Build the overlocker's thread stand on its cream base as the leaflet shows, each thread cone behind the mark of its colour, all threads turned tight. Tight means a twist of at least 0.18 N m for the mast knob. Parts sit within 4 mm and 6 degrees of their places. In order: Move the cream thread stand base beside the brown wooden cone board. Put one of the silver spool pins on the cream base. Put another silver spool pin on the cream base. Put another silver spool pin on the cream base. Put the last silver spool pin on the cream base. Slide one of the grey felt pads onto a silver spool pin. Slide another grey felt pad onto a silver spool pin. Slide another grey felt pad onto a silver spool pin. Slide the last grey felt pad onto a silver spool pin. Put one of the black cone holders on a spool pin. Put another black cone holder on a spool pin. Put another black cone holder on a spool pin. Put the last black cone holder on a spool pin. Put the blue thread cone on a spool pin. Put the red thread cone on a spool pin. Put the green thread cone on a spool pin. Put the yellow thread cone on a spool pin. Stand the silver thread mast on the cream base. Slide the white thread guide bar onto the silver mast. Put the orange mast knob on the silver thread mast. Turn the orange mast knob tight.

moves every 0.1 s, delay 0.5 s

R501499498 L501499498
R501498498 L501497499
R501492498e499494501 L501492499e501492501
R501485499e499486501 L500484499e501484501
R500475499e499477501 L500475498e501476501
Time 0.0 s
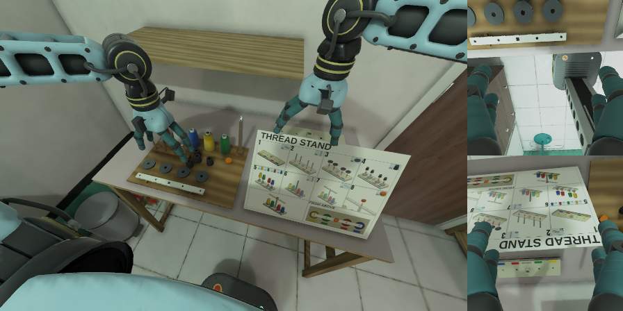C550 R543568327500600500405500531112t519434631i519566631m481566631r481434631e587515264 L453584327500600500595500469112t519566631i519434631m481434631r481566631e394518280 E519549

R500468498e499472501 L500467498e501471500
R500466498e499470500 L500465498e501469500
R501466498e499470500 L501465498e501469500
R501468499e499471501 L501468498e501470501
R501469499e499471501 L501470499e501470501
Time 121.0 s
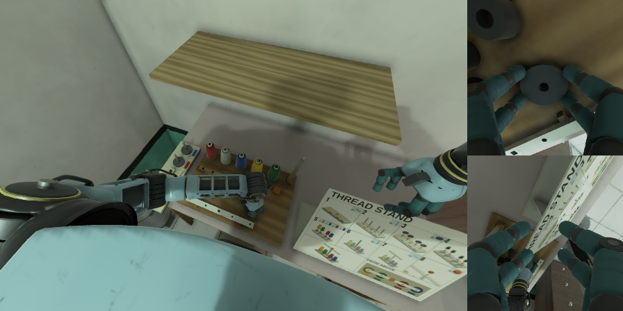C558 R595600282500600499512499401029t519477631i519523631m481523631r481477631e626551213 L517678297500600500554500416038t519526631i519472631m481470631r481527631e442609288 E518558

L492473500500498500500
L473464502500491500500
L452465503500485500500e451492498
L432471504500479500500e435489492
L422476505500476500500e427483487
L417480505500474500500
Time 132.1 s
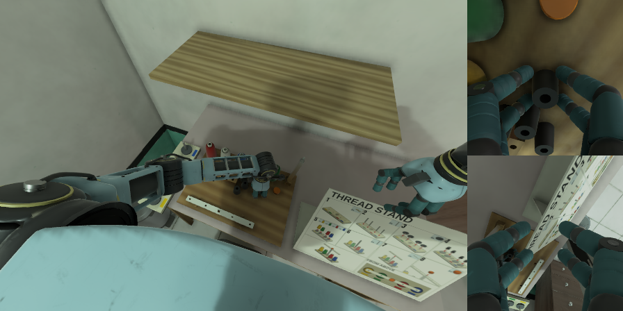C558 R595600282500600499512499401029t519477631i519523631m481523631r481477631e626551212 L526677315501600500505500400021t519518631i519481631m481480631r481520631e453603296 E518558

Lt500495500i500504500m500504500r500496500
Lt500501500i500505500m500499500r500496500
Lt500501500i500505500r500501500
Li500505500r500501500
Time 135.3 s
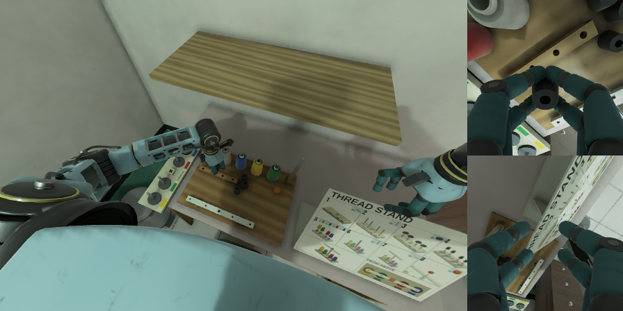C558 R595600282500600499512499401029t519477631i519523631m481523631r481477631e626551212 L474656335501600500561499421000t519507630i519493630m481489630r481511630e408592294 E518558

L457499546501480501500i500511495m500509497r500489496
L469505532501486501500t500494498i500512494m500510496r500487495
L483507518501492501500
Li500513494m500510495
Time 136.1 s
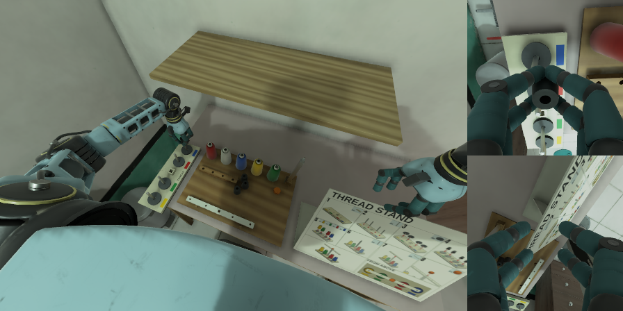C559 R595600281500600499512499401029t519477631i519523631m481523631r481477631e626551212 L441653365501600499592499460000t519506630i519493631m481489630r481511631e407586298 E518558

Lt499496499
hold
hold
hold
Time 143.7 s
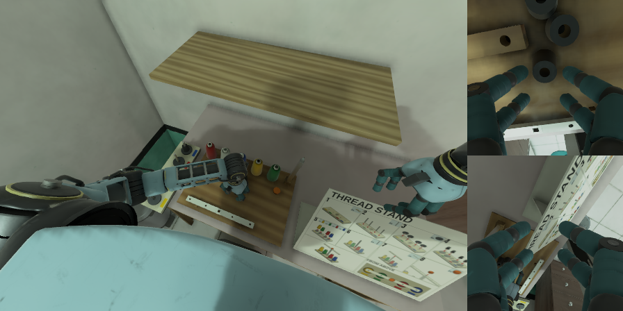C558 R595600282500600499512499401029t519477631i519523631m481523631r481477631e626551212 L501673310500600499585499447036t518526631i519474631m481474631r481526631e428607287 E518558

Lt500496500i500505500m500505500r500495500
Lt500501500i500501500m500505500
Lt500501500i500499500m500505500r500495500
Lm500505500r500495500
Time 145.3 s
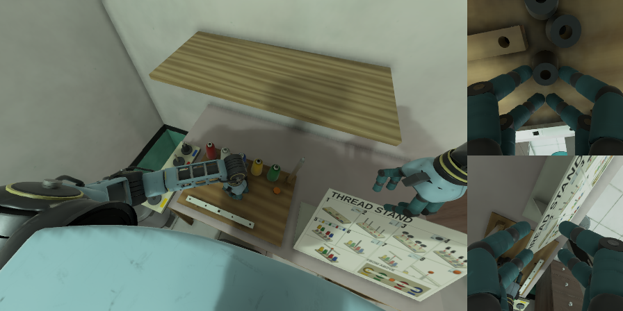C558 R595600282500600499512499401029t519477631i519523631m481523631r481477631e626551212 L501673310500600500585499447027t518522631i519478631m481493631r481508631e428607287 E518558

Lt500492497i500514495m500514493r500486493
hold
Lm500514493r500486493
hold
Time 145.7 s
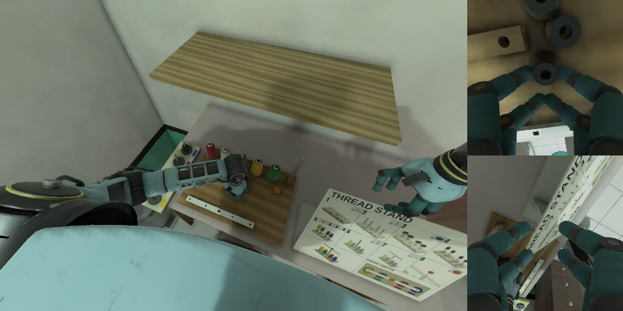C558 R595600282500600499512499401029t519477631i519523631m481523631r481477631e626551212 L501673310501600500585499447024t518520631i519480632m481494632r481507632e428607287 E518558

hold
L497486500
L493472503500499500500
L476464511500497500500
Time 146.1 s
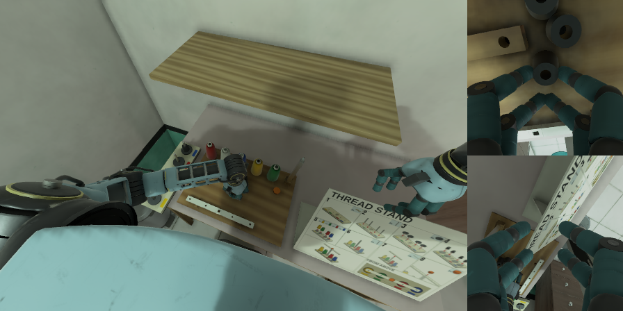C558 R595600282500600499512499401029t519477631i519523631m481523631r481477631e626551212 L501673310500600500585499447023t518520631i519481631m481495631r481506631e428607287 E518558

L458465520500495500500e464483504
L441471529500494500500e453478501
L431476533500493500500
L427479536500492500500
L426481536500492501500
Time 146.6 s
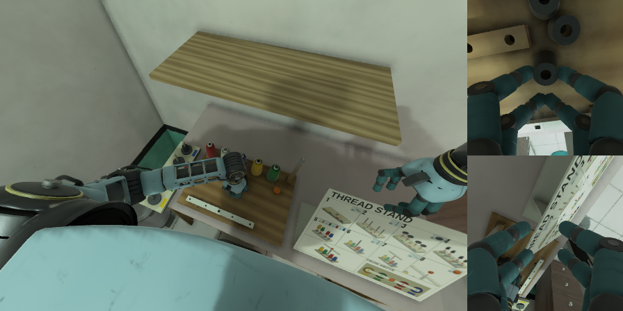C558 R595600282500600499512499401029t519477631i519523631m481523631r481477631e626551212 L499667311501600500585499447023t518520631i519481631m481495631r481506631e425606289 E518558

L426481537500492501500
L426482537500492501500
L426482537500492501500
L427482537500492500500
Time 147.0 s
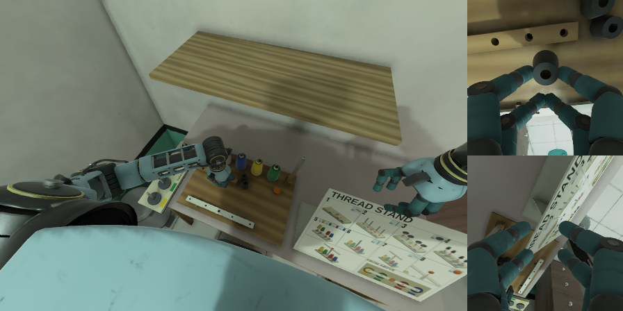C558 R595600282500600499512499401029t519477631i519523631m481523631r481477631e626551212 L483660319501600500588499452022t518520631i519481631m481495631r481506631e415600289 E518558

L428482536500492500500
L432483533500493500500
L445491527500494501500
L461500519
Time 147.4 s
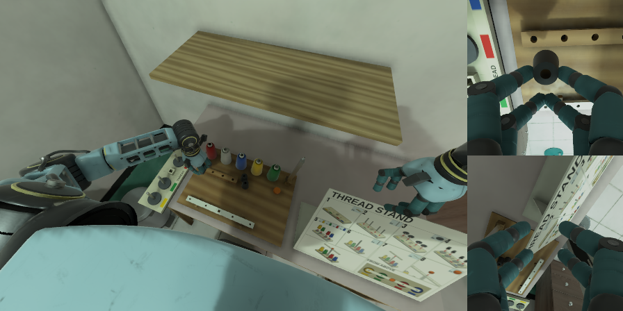C558 R595600282500600499512499401029t519477631i519523631m481523631r481477631e626551212 L458653331501600500592499461022t518520631i519481631m481495631r481506631e397586287 E518558

L477504511501497501500
hold
hold
hold
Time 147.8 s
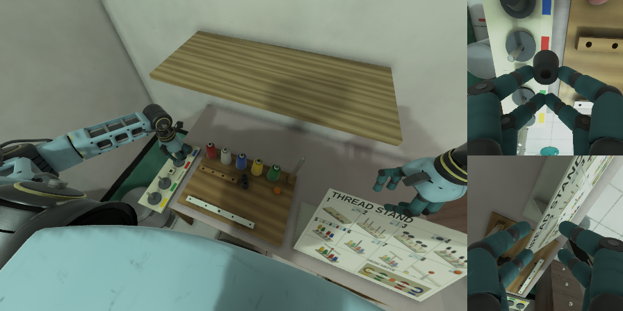C558 R595600282500600499512499401029t519477631i519523631m481523631r481477631e626551212 L438649342501600499595499468022t518520631i519481631m481495631r481506631e390575285 E518558

hold
hold
hold
hold
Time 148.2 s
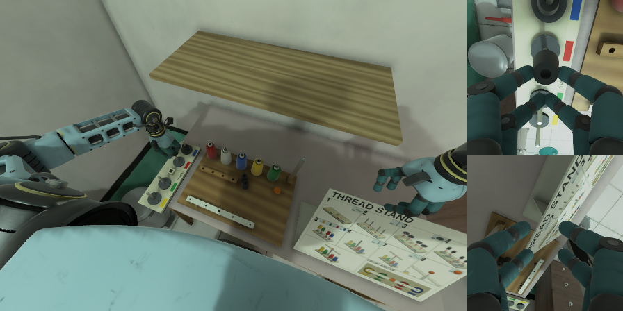C559 R595600282500600499512499401029t519477631i519523631m481523631r481477631e626551212 L432650345500600500596500471022t518520631i519481631m481495631r481506631e389574284 E518558

L501500498
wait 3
L500499499
hold
hold
L500501499
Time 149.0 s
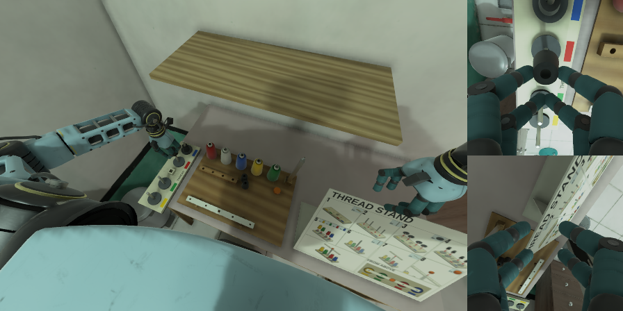C558 R595600282500600499512499401029t519477631i519523631m481523631r481477631e626551212 L432650345500600500596500471022t518520631i519481631m481495631r481506631e389574284 E518558

L499503499
L499504498
L499505498
hold
L500502499
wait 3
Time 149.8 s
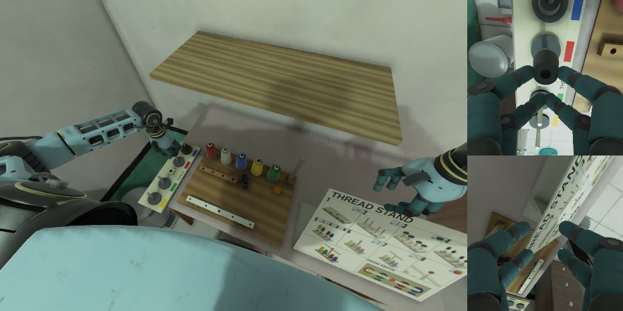C558 R595600282500600499512499401029t519477631i519523631m481523631r481477631e626551212 L432651344500600500596500471022t518520631i519481631m481495631r481506631e389574284 E518558

L500510499
L500520499
L500532499
L499537499
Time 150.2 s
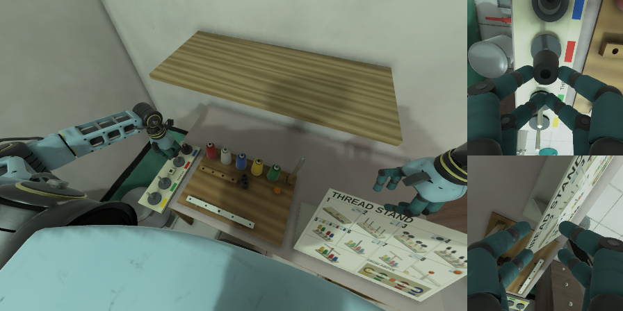C558 R595600282500600499512499401029t519477631i519523631m481523631r481477631e626551212 L432652344500600500596500471022t518520631i519481631m481495631r481506631e389575284 E518558

L499536499
L499529499t500494498i500509497m500510495r500490495
L499518498t500498499i500503499m500504498r500496498
L500509498t500501500i500499500m500499500r500501500
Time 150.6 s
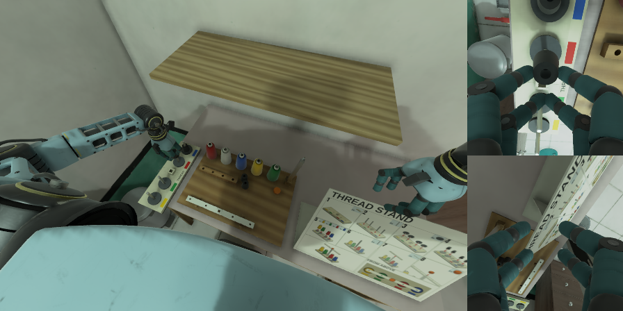C558 R595600282500600499512499401029t519477631i519523631m481523631r481477631e626551212 L432656345500600500596500471022t518520631i519481631m481495631r481506631e390577285 E518558

Lt500503500i500497500m500497500r500503500
L500501499t500505500i500495500m500495500r500505500
Lt500510501i500491500m500482500r500517500
Lt500506501i500494500
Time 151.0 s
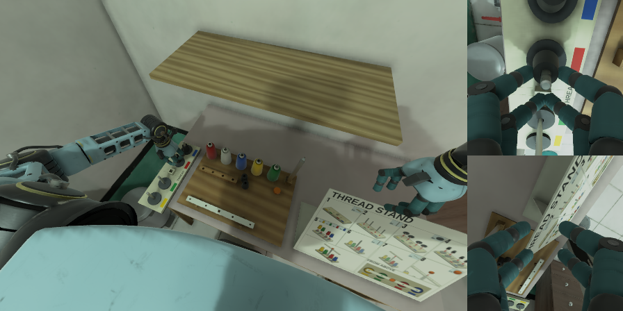C559 R595600282500600499512499401029t519477631i519523631m481523631r481477631e626551212 L432666344500600500596500471023t518520631i519481631m481494631r481506631e393582285 E518558

Lt500500501i500499500
Lt500496500
hold
hold
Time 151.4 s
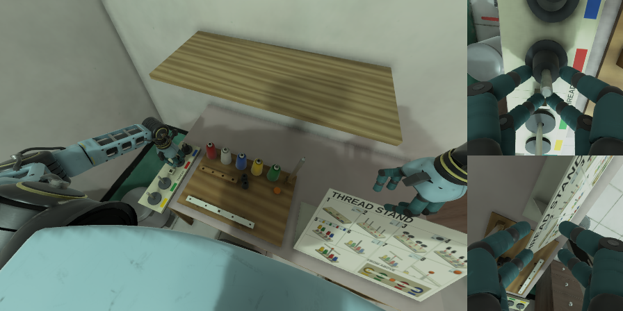C558 R595600282500600499512499401029t519477631i519523631m481523631r481477631e626551212 L432667344500600500596500471033t518526631i519476631m481488632r481512631e393583285 E518558

L500484499
L500468499t500501500i500499500m500499500r500502500e492487498
L503450498
L508444496500499500500
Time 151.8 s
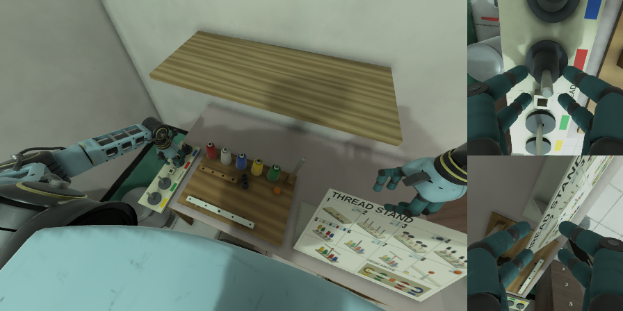C558 R595600282500600499512499401029t519477631i519523631m481523631r481477631e626551212 L432667344500600500596500471035t518526631i519474631m481475632r481524631e394583285 E518558

L529457488499496500500
L552476480499492500500
L571496473499489500500
L580506471500488500500
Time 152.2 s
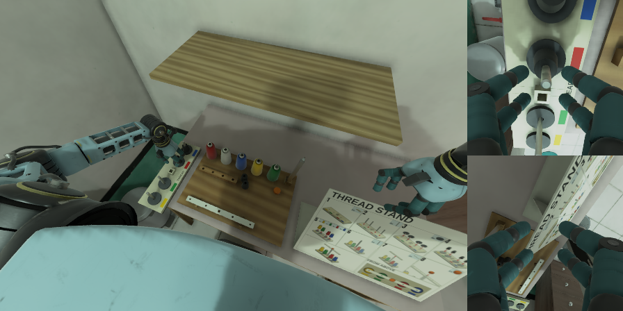C559 R595600282500600499512499401029t519477631i519523631m481523631r481477631e626551212 L432660344500600500596500471035t518526631i519474631m481475632r481526631e391579284 E518558

L584511469500487500500
L585513469500487499500
L585514468500487499500
L585514468500487499500e560543507
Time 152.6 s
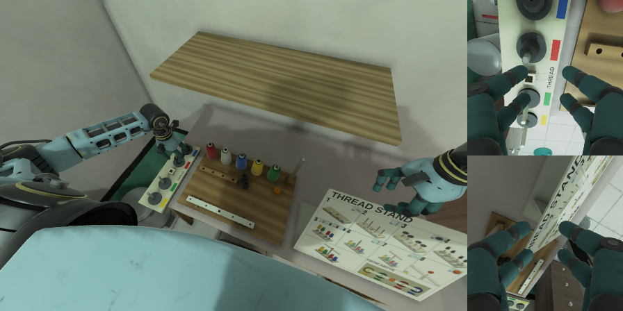C558 R595600282500600499512499401029t519477631i519523631m481523631r481477631e627551213 L444651340500600500597500477036t518526631i519474631m481474632r481526632e393580286 E518558

L585514468500487499500e564539504
L585514468500487500500e568535502
L583513469501487500500e567523506
L579514470501488500500e564515506
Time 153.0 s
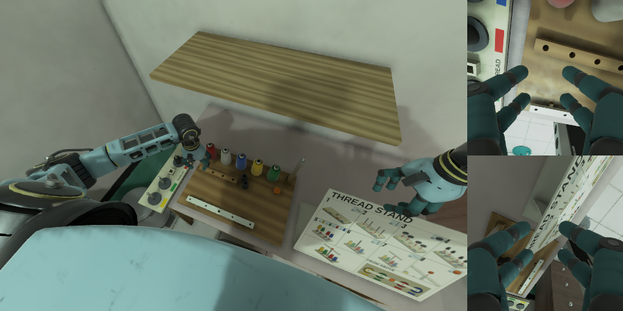C558 R595600282500600499512499401029t519477631i519523631m481523631r481477631e626551212 L469655331500600499600500490036t518526631i519474631m481474632r481526632e406593289 E518558

L563515476501490499500
L545517483
L525514490500496499500
L511509495
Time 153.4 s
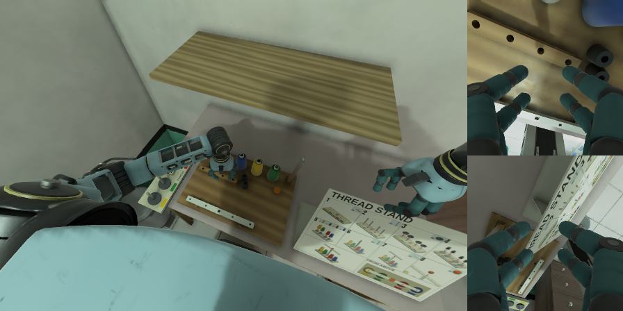C558 R595600282500600499512499401029t519477631i519523631m481523631r481477631e626551212 L495659322500600499600500504036t518526631i519474631m481474632r481526632e425604291 E518558

hold
hold
hold
hold
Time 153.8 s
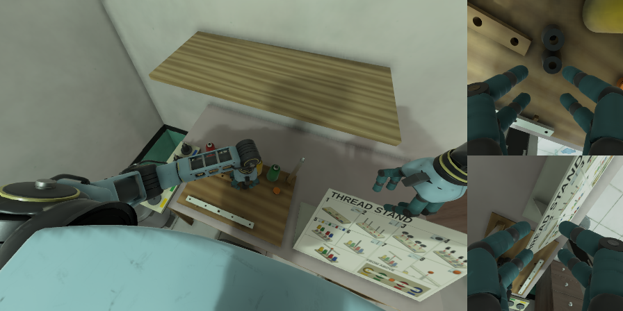C558 R595600282500600499512499401029t519477631i519523631m481523631r481477631e626551212 L512664316500600500599500513036t518526631i519474631m481474632r481526632e439607292 E518558

hold
hold
L498499500
hold
hold
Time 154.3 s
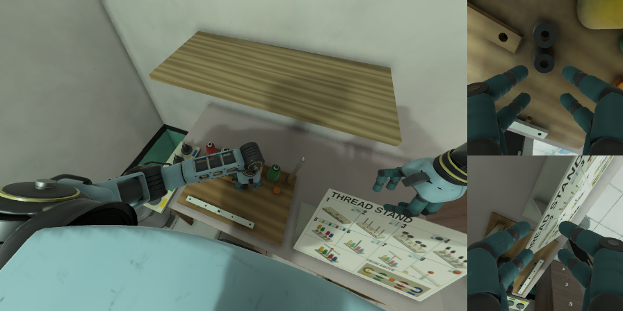C558 R595600282500600499512499401029t519477631i519523631m481523631r481477631e626551212 L513665315500600499599500514036t518526631i519474631m481474632r481526632e440607291 E518558

L498509500
L498518500
L498523499
L498522499
L498515499
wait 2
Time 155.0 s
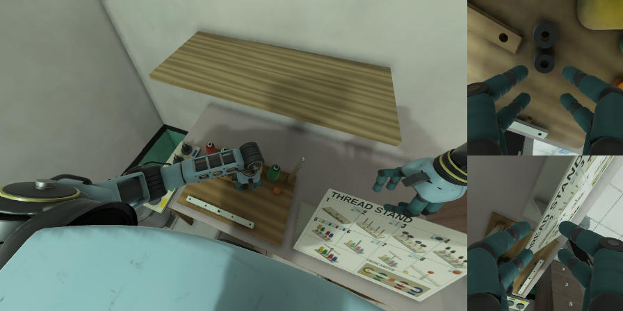C558 R595600282500600499512499401029t519477631i519523631m481523631r481477631e626551212 L513666316500600499599500514036t518526631i519474631m481474632r481526632e440607291 E518558

Lt500494500i500505500m500506500r500494500
hold
Lt500494500i500505500m500506500r500494500
Lt500494500i500505500m500506500r500494500
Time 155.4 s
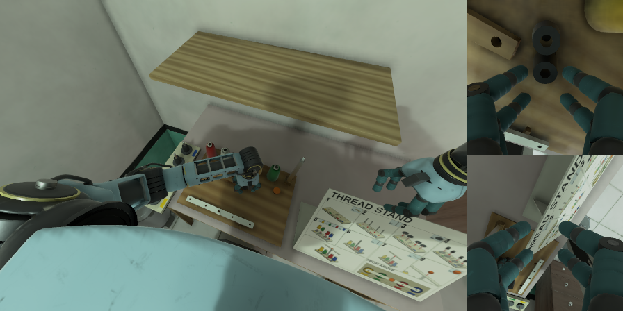C558 R595600282500600499512499401029t519477631i519523631m481523631r481477631e626551212 L513673316500600499599500514036t518526631i519474631m481474632r481526632e441608290 E518558

Lt500494500i500505500m500506500r500494500
Lt500500499i500501500m500506500r500494500
Li500500499m500506499r500494499
Lm500506499r500494499
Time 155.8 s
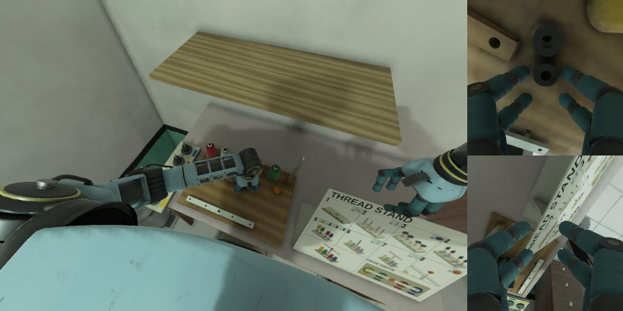C558 R595600282500600499512499401029t519477631i519523631m481523631r481477631e626551212 L513673316500600500599500514027t518521631i519477631m481479632r481522632e441608290 E518558

Lm500506500r500494500
Lm500505500
Lm500505500r500496500
Lt500501500m500505500r500495500
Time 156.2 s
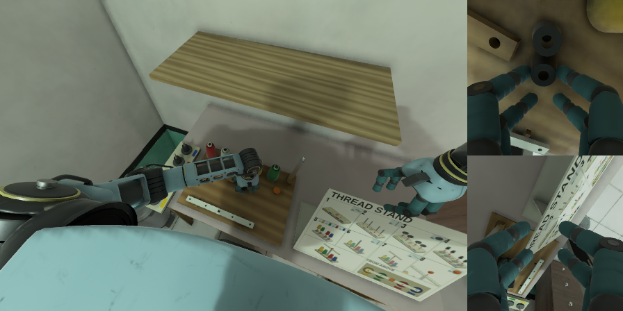C558 R595600282500600499512499401029t519477631i519523631m481523631r481477631e626551212 L513673316500600500599500514025t518519632i519478632m481485632r481516631e441608290 E518558

Lt501500500i500501500m500501499r500498499
Lt500496499i500507498m500505497r500494497
Lt500492498i500512497m500510495r500490495
Lt500491497i500513496m500512494r500488494
